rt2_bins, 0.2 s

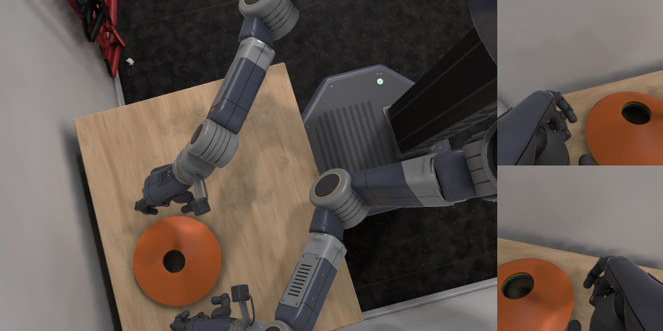R 634 135 841, 5 42 -91, 99 -17 -2, 29, tips 16 16 107, 16 78 108, 6 43 75, -10 40 66, -21 39 59. L 617 330 842, 12 -41 -90, -98 -17 -5, 30, tips 16 -16 107, 16 -77 108, 6 -44 75, -10 -40 66, -22 -39 59. Camera 486 227 1833, -3 -15 -99, -97 24 0

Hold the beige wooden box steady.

0 128 128 125 128 128 128 176 128 128 128 128 128 128 128 128 128 128 128 128 128 128 128 138 133 125 127 138 126 176 128 128 128 128 128 128 128 128 128 128 128 128 128 128 128
